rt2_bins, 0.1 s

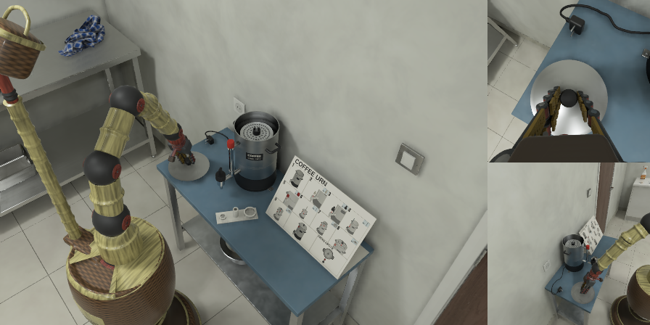R 587 146 55, 33 8 -94, 25 -97 1, 36. Base. Camera -473 -905 1557, 57 39 -72, 57 -82 0

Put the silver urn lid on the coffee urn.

0 128 128 132 128 128 128 203 128 128 128
